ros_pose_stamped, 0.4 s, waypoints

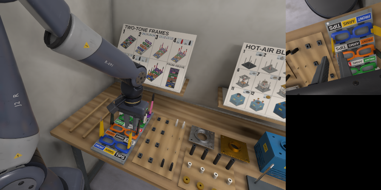R 254 -281 149, 1 -1 -100, 56 83 0, 22. Camera -154 -221 568, 81 -19 -55, -18 -98 8
pose: {position: {x: 0.2543, y: -0.2806, z: 0.1488}, orientation: {x: 0.292, y: 0.957, z: -0.004, w: 0.007}}
gripper: {position: 0.0224}

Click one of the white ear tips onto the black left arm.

pose: {position: {x: 0.2788, y: -0.3366, z: 0.1569}, orientation: {x: 0.292, y: 0.957, z: -0.003, w: 0.005}}
